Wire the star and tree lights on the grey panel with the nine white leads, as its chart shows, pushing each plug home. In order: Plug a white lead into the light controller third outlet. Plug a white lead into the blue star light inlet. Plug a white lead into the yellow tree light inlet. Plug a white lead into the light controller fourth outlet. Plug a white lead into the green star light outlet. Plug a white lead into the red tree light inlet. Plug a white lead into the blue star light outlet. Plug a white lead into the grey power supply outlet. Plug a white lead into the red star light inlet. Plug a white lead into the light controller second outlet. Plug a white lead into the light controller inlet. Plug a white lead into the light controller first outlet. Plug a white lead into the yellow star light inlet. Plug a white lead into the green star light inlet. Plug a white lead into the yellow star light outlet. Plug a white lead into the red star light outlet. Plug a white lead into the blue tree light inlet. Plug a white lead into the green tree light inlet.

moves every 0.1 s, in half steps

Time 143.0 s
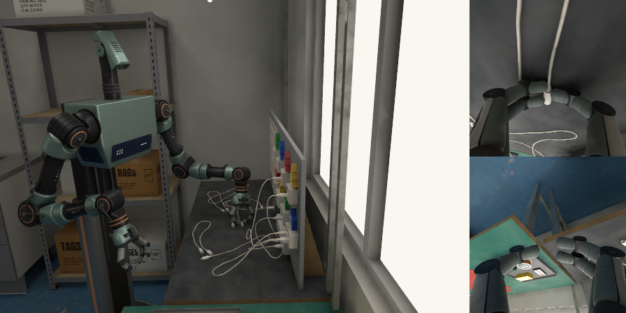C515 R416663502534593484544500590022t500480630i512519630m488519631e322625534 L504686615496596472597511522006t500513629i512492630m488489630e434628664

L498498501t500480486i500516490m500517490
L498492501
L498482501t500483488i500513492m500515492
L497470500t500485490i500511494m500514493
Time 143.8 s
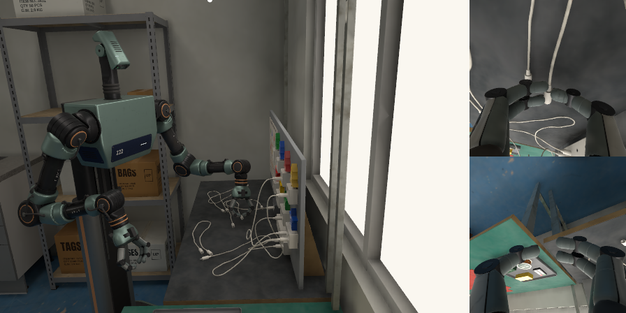C515 R416663502534593484544500590022t500480630i512519630m488519631e322625534 L504677615496596473597510522005t500513630i512493630m488489631e436626667

hold
hold
hold
L471492501500494500500
L441484503499484498500
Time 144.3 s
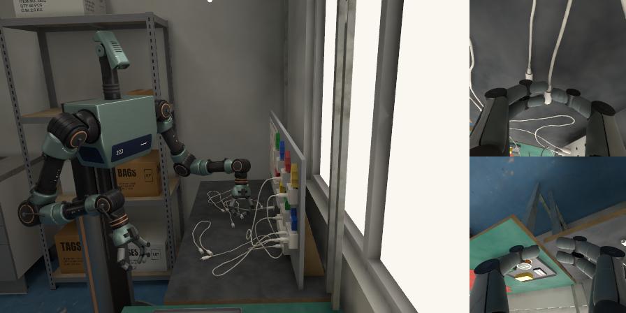C515 R416663502534593484544500590022t500480630i512519630m488519631e322625534 L503675615496596472597511523005t500513630i512493630m488489631e435626668

L414476508500474497500
L407464515500466497500
L419448531500456497500t500483489i500512493m500515492
L445432547503452498500t500483488i500513492m500515491
